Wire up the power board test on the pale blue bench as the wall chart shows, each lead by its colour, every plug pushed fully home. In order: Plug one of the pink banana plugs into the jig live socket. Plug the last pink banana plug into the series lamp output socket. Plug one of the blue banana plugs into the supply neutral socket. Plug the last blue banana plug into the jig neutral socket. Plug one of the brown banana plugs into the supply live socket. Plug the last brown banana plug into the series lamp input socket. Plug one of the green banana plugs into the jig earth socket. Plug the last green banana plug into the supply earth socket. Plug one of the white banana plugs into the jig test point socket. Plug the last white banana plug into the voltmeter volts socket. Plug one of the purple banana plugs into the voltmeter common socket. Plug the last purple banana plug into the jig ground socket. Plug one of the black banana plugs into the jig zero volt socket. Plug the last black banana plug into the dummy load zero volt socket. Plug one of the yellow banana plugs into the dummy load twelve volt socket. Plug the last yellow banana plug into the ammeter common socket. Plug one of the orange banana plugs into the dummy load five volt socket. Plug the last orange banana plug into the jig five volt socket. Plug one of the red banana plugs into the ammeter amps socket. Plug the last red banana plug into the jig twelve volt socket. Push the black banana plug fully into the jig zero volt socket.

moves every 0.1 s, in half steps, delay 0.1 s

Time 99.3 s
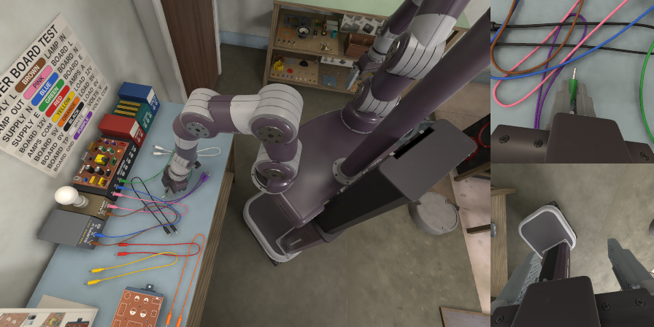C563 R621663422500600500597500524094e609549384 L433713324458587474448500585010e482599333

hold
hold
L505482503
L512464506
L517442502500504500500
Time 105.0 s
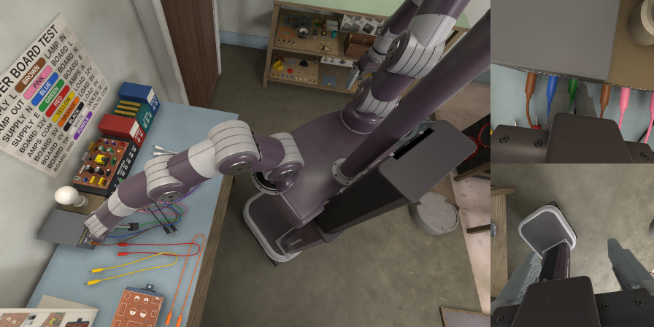C563 R621663422500600500597500524094e609549385 L381706290451587510519500598025e462615301

L514466502
L526460523
L534462547500498500500
L539476571500496500500
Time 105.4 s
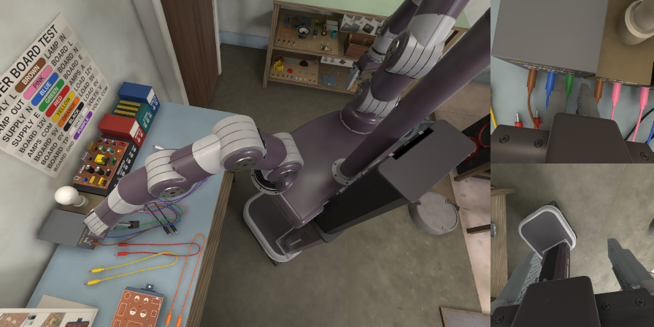C563 R621663422500600500597500524094e609549385 L384700293450586510519500598018e467606304

L538492590500494500500
L539500597499494498505
L540500596500496497500
L539500594502496499500
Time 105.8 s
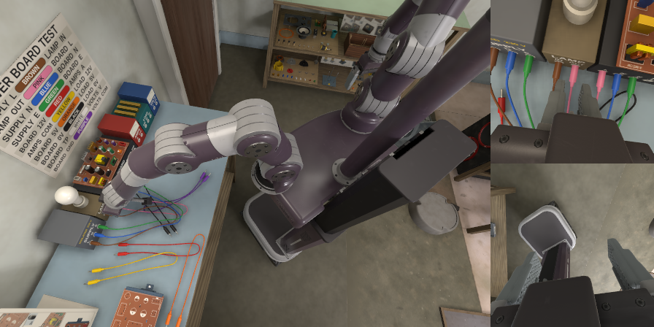C563 R621663422500600500597500524094e609549385 L393698313450586507515501599023e471598315

L540500596502494499500
L540500596500494500500
L537500595500496500500
L537500595502496499503
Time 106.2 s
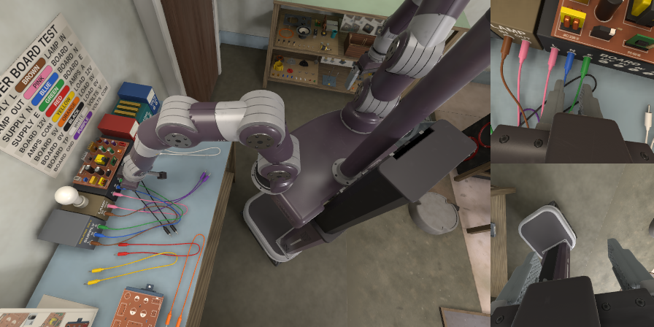C563 R621663422500600500597500524094e609549385 L401698334449586505510501599023e472592328

L539500594502494499500
L539502594502496499496
L538506593502496499500
L535512582500496500500
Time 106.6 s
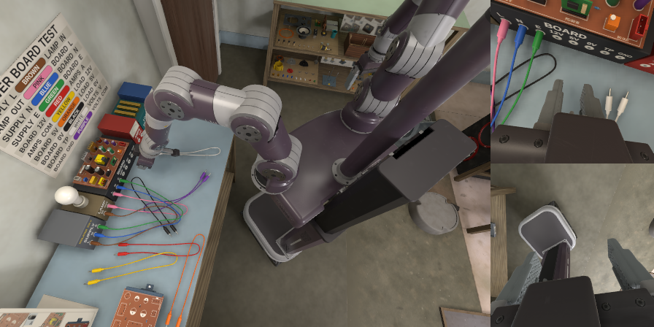C563 R621663422500600500597500524094e609549385 L410699357450587503505500600023e471589343

L530516570500496500500
L521514549
L514510530
L507506515
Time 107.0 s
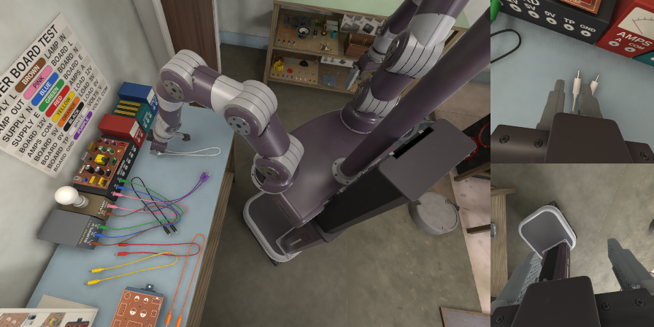C563 R621663422500600500597500524094e609549385 L415702369450587501503501600023e472591352

hold
hold
hold
hold
hold
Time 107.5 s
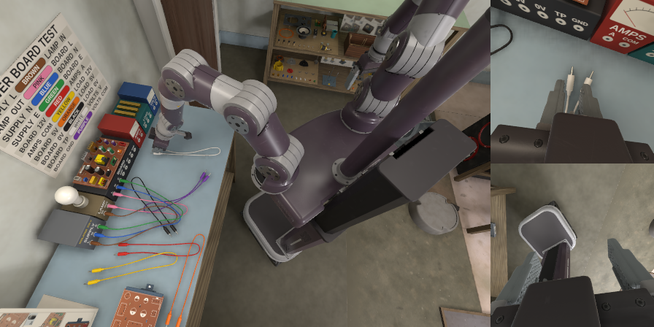C563 R621663422500600500597500524094e609549385 L415703370450587502504500600023e472591353

L502498496
hold
L502498499500498500500
hold
L502498499
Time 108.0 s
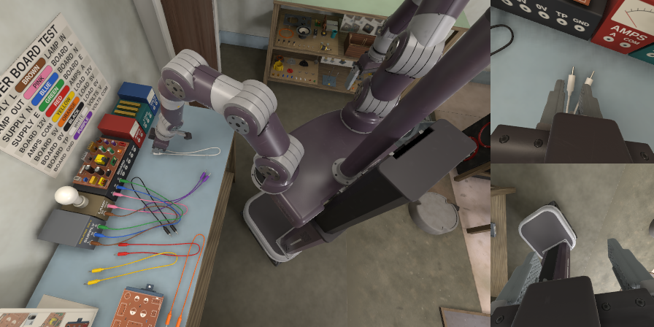C563 R621663422500600500597500524094e609549385 L416703370450587501503500600023e472591353

L499500498500500500497
L496510498
L493520501500498500497
L493532501
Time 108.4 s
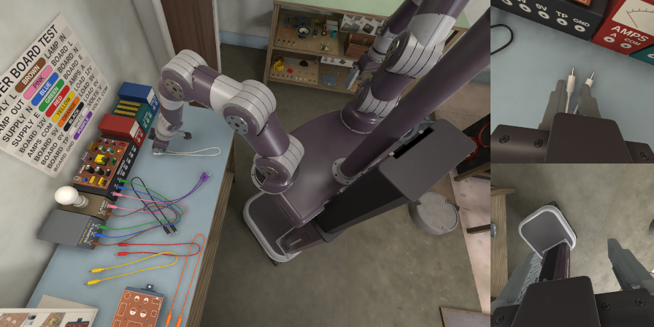C563 R621663422500600500597500524094e609549385 L415705369450587501503500600016e471594353

L493538501
L497534500501500502500
L500524500
Re500498500 L502512499e503518498
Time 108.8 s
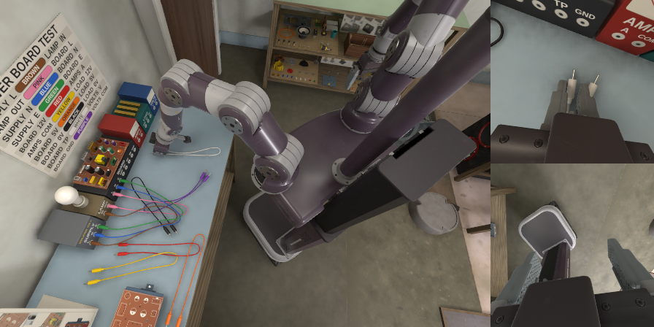C563 R621663422500600500597500524094e609549385 L413713370450587501502500600017e469601354

Re500498500 L502504499e505510496
L502500499
hold
hold
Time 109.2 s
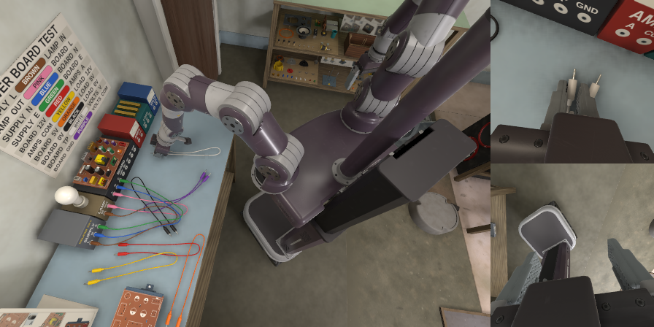C563 R621663422500600500597500524094e609549385 L413714370450586501502500600017e470602354

L502498499500500500483
hold
hold
hold
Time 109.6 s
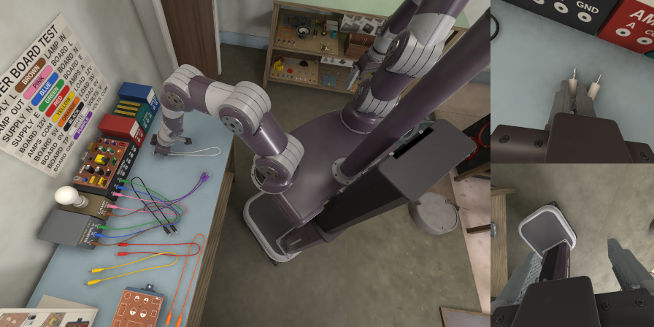C563 R621663422500600500597500524094e609549385 L413714370450586501502500600010e470602354

hold
L502494499
L502490499
L500490500
hold
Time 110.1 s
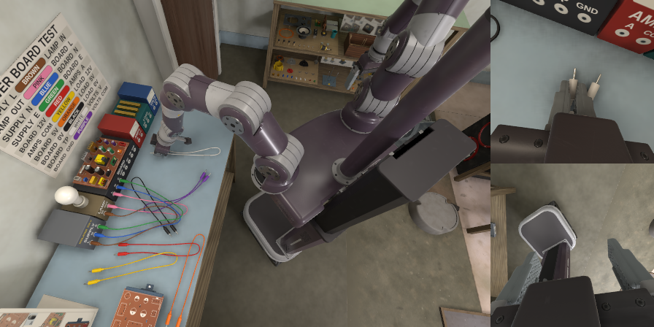C563 R621663422500600500597500524094e609549385 L413713370450586501502500600010e470601354

L502498499
hold
L502496499
L509480498
L516462498
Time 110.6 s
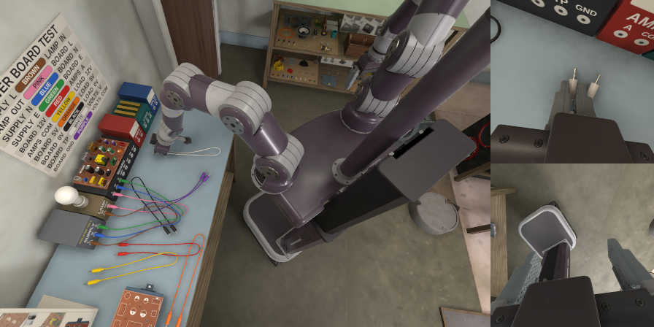C563 R621663422500600500597500524094e609549385 L414711370450586501502500600010e471599354

L521438494500504500500
L517426486500508500500
L484448470499514498500
L445484457499522498500
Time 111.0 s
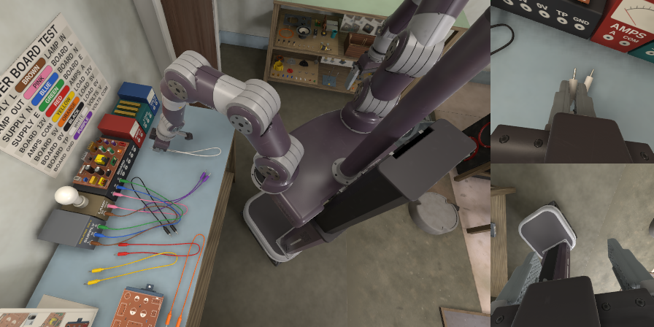C563 R621663422500600500597500524094e609549385 L415698367450586504508500600010e474588349

L431518461500520500500
L436536471500512500500
L454534488500506500500
L475526497
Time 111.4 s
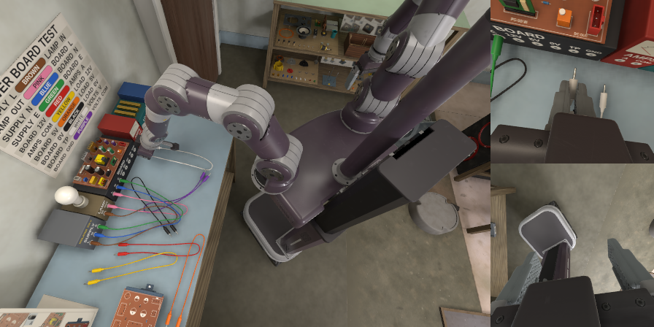C563 R621663422500600500597500524094e609549385 L402704360452587509519500598010e466596343

L490512500
L498502501
hold
hold
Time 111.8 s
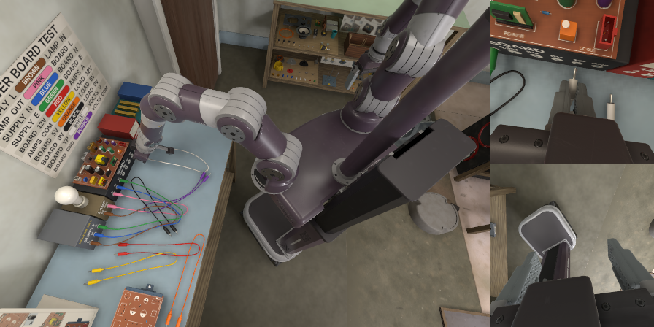C563 R621663422500600500597500524094e609549385 L400707361451587509519500598010e464599343

hold
L498498501
L494498502
L492496503
L491498502
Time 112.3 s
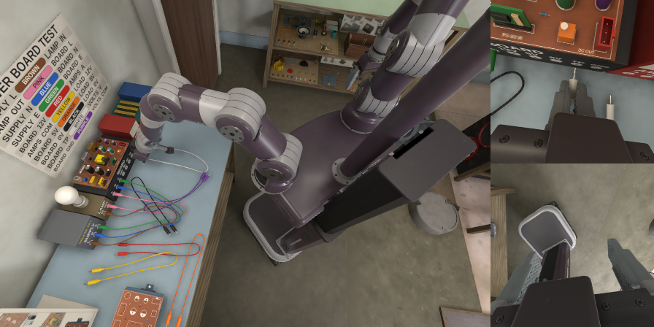C563 R621663422500600500597500524094e609549385 L399707361451587509519500598010e463599343

L490498500
L490498500
L487496503
L487498503501500502500
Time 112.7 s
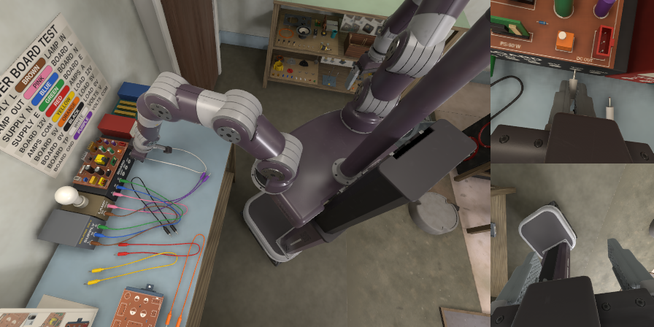C563 R621663422500600500597500524094e609549385 L397707361452587509519500598010e461599344

L487498503
L487498503
L484496502
L481496505
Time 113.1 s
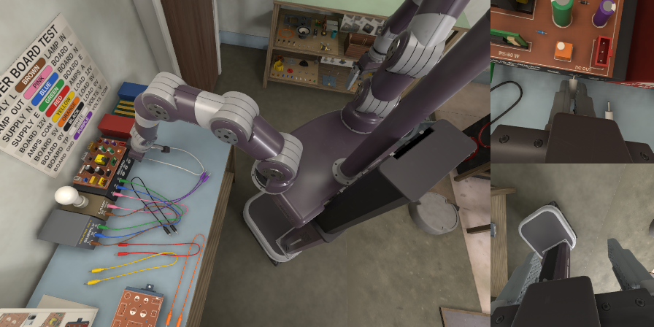C563 R621663422500600500597500524094e609549385 L395707362452587510519500598010e459599344

L478498505
L487498503
L493496501
L497496500
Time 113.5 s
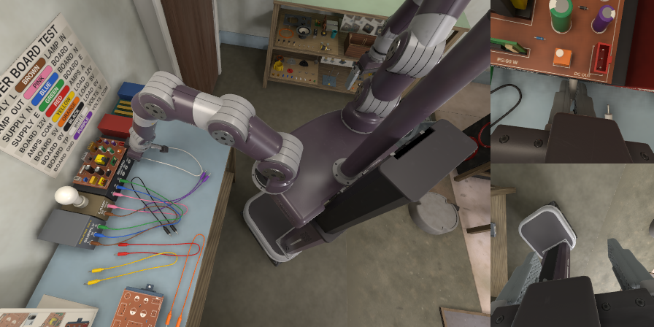C563 R621663422500600500597500524094e609549385 L394707362452587510519500598010e459599344

hold
hold
hold
L500496500500500503515
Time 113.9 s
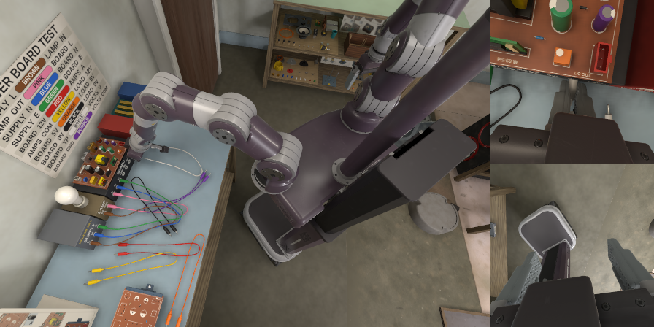C563 R621663422500600500597500524094e609549385 L394707362452587510519500598010e459599344

L502494499500500503508
L508486497500500500500
L512472498
L523464507500496500500
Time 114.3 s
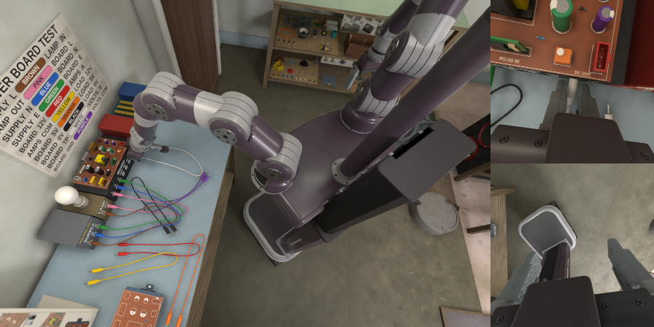C563 R621663422500600500597500524094e609549385 L395705362451587510519500598018e461596343

L538466519500492500503
L548484538500488500500
L552506553500484500500
L549516553500484500500
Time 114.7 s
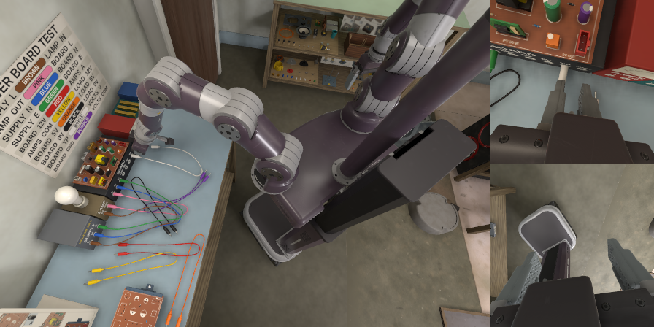C563 R621663422500600500597500524094e609549385 L403700368450587506512500599021e466591351

L542512543500486500500
L529508530500490500500
L521504519500494500504
L512500508
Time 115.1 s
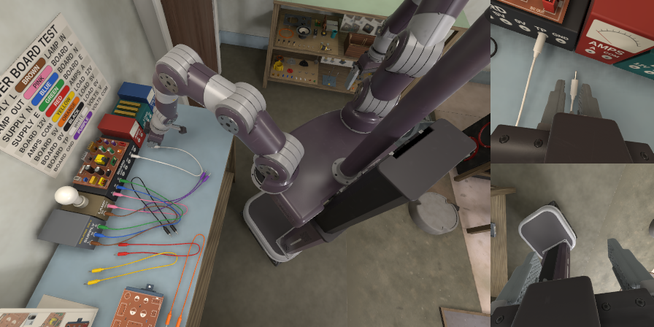C563 R621663422500600500597500524094e609549385 L411703377450586501502500600021e469592359

hold
hold
hold
L500498500
hold
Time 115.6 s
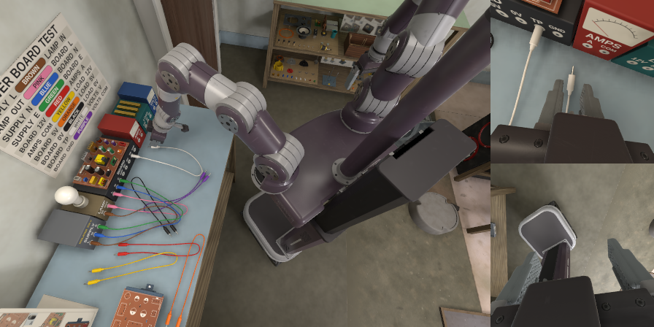C563 R621663422500600500597500524094e609549385 L412703378450586501502500600025e469592359

L502498499500500500503
hold
L502498499500500500494
hold
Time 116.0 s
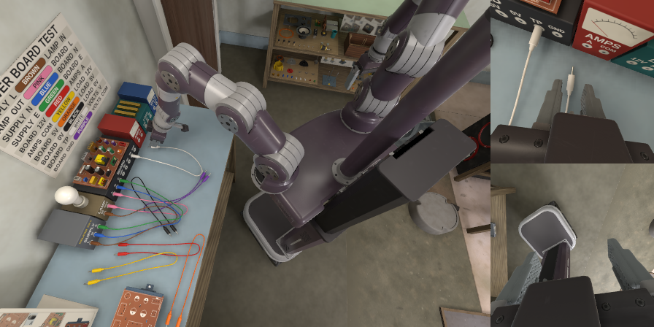C563 R621663422500600500597500524094e609549385 L412703378450586501502500600028e469592359

hold
L496510498500498500500
L492522499
L492534499500496500500
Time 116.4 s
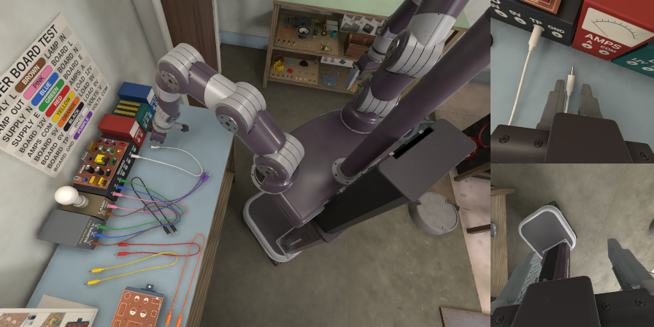C563 R621663422500600500597500524094e609549385 L411706378450587500501500600023e468595359

L494538499
L497532500
L499524498
L500512500
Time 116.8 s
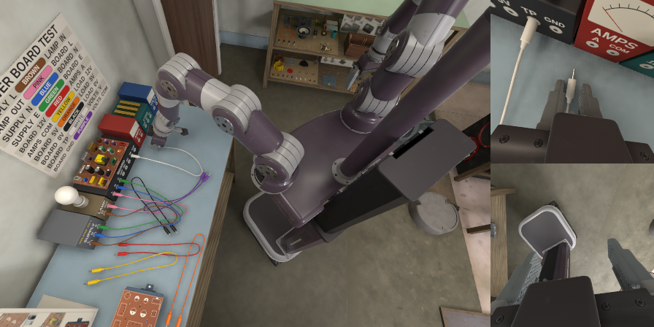C563 R621663422500600500597500524094e609549385 L409713378450587500499500600023e466602361

L502506499
hold
hold
hold
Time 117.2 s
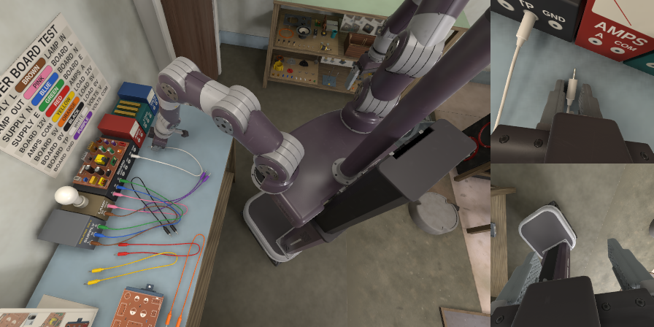C563 R621663422500600500597500524094e609549385 L409714378450587500499500600023e466603361

L502498499500500500477
hold
hold
hold
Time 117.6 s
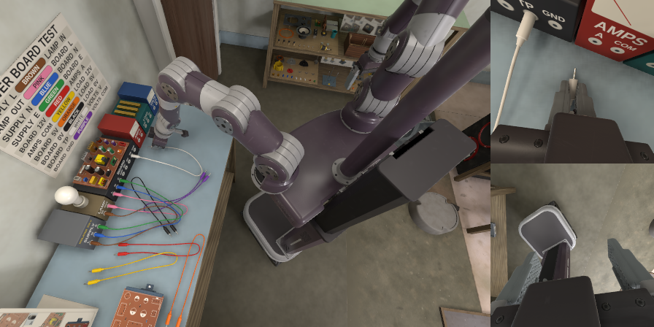C563 R621663422500600500597500524094e609549385 L409714378450587500499500600010e466603361

L502496499
L502490499
L502490499
L502494499
hold
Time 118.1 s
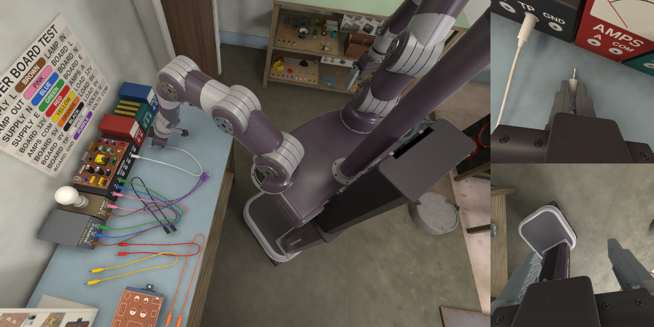C563 R621663422500600500597500524094e609549385 L409713378450587500499500600010e466602361

hold
L507482499
L516462500
L529442505500502500500
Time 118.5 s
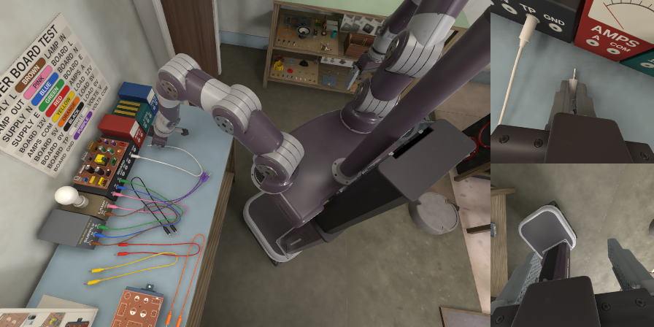C563 R621663422500600500597500524094e609549385 L411709378450587500499500600010e467598360

L541432516500506500500
L547432537500508500500
L548440557500510500500
L539462579499512498500
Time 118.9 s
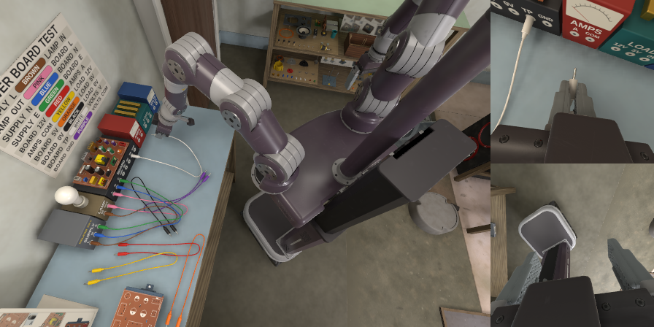C563 R621663422500600500597500524094e609549385 L421694388449586503506500600010e476585363

L527484596499512498500
L518500603500512500500
L508508603503512500500
L489516598503510500500
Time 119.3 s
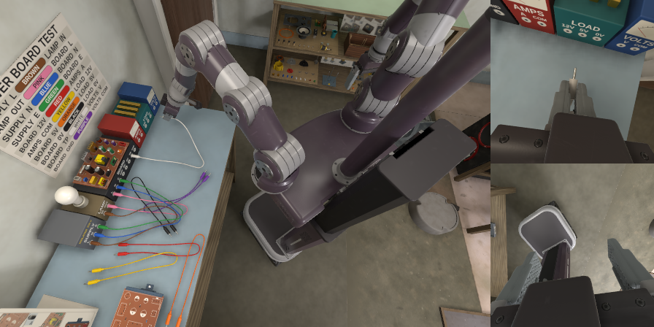C563 R621663422500600500597500524094e609549385 L424695411451587507515500599010e481589373

L468526589501510502500
L454536564501508502500
L450542540504506502500
L459536520
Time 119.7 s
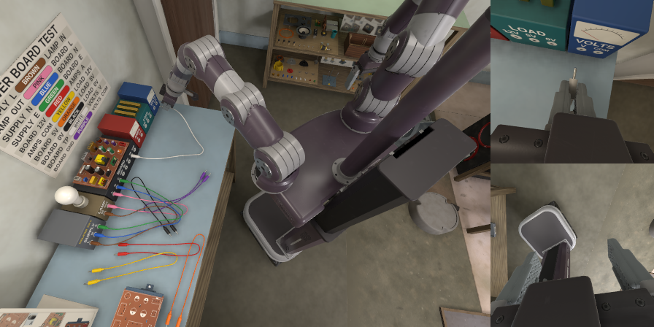C563 R621663422500600500597500524094e609549385 L415704423452587509519500598010e477604379

L475526507
L487512500
L496502498
hold
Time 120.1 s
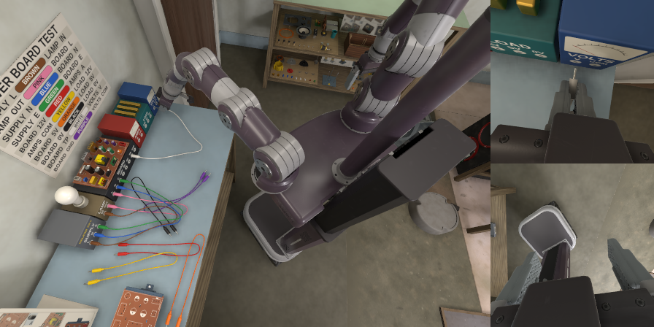C563 R621663422500600500597500524094e609549385 L413707424451586510520499598010e476610379

hold
L499498498
L494498499
L492498499
L492498499
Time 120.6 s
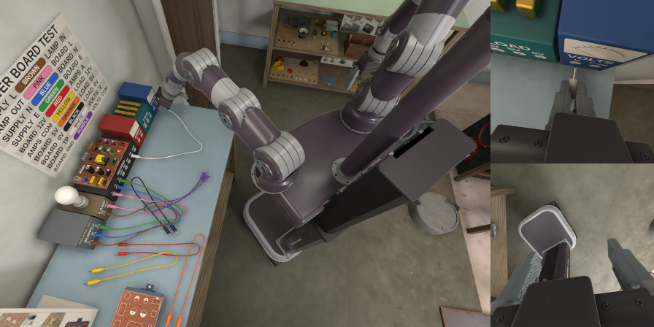C563 R621663422500600500597500524094e609549385 L412707424451587510520500598010e475611379

L490498500
L490498500
L490498500
L488496502
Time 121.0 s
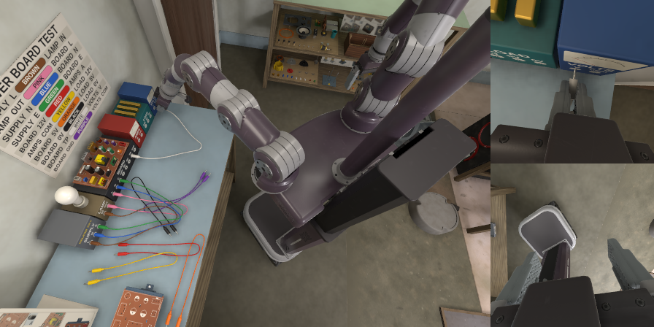C563 R621663422500600500597500524094e609549385 L410707424451587510519500598010e474613379

L487496503
L486496501
L486496501
L484496502
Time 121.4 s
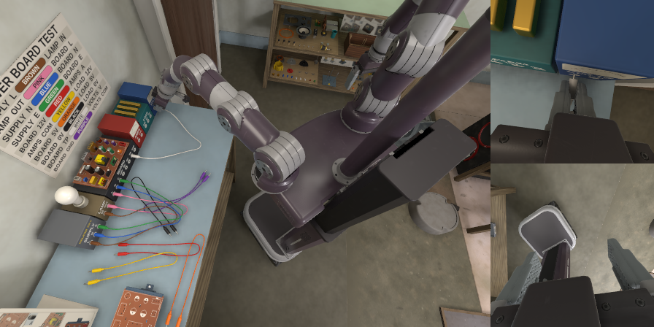C563 R621663422500600500597500524094e609549385 L408707425452587510520500598010e473615379

L481496502
hold
L493496501
L497496500
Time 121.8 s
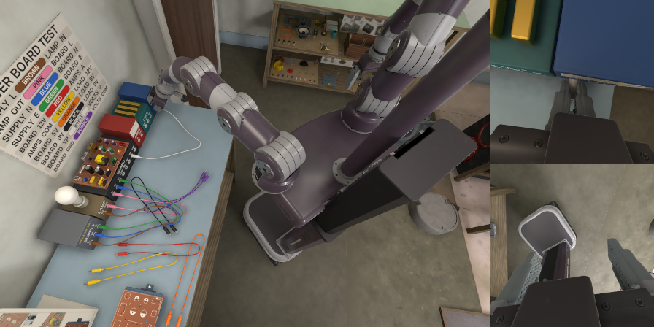C563 R621663422500600500597500524094e609549385 L407707425452587510520500598010e473616378

hold
hold
L497496500
hold
L497496500501500502515
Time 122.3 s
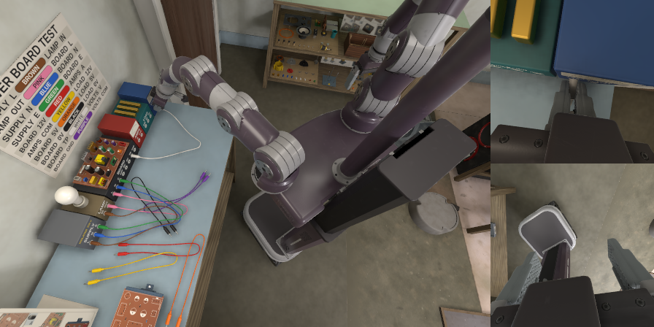C563 R621663422500600500597500524094e609549385 L407707425451587510520500598010e473615379

L499496498501500502508
L503498498
L508484497
L513466494
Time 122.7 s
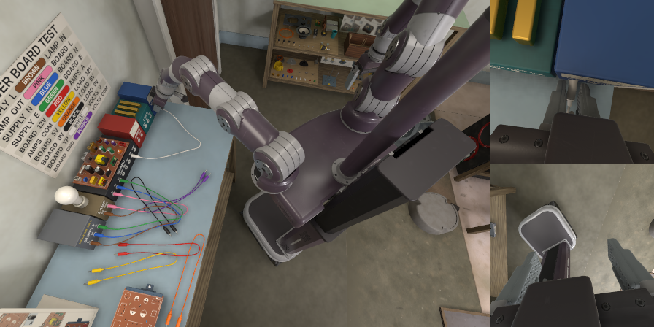C563 R621663422500600500597500524094e609549385 L407705425451586510520499598018e473613378

L524460481500510500500
L532462467500522500500
L535476454500528500500
L534492450500532500504
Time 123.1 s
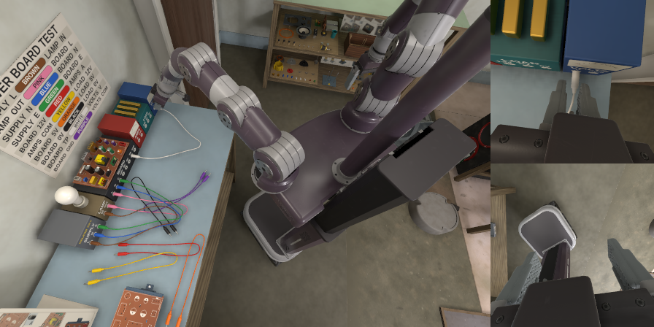C563 R621663422500600500597500524094e609549385 L413698419452586517533499594018e475599374

L535500447499536498500
L537500447499536498497
L539502446499536498500
L541502442499536498500
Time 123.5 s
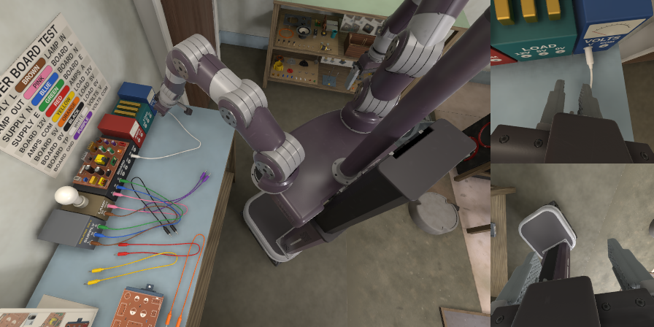C563 R621663422500600500597500524094e609549385 L420698408458586529557500582020e477593364

L539502443499534498500
L539502446499534498500
L535502447499536498500
L535502447500536497504
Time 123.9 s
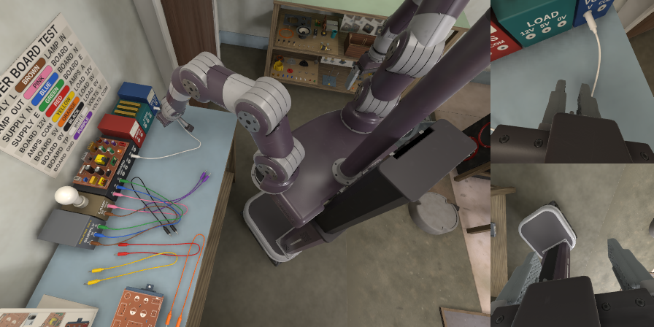C563 R621663422500600500597500524094e609549385 L427698398466586538574500567020e483595350

L535502447500536497500
L535500447500536500500
Re500498500 L536500446500536500500e518504458
L537500447499536498500e507496464
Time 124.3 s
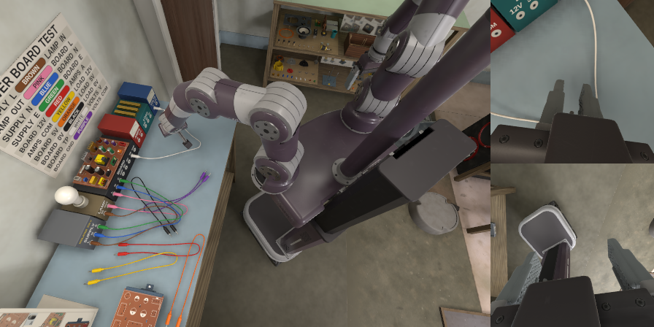C563 R621663422500600500597500524094e609548385 L435698385479586546591500541024e487595339

L536500449499536498500e496488470
L535500447500536500503e495490471
Re500498503 L536502446500536500500e490488472
Re496508485 L535500447500536500495e487488474
